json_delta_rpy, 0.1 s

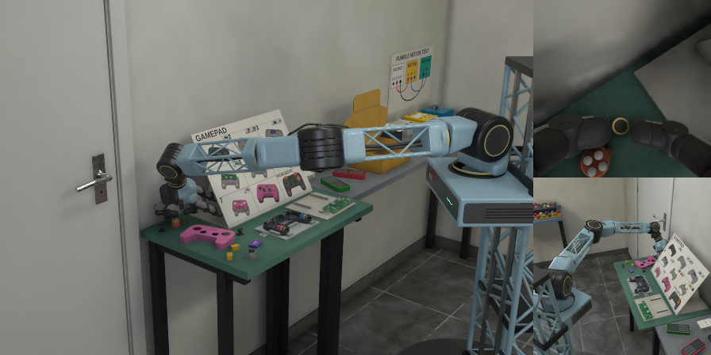R 937 -188 823, 0 -55 -83, -97 -20 12, 14, tips 0 -21 157, 30 121 161, 0 16 158, -30 121 161. Camera 719 1862 1683, -3 -94 -34, -100 3 1

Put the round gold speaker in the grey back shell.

{"arm": {"position": {"x": -0.2, "y": 0.1, "z": -3.7}, "grip": 0.12}}
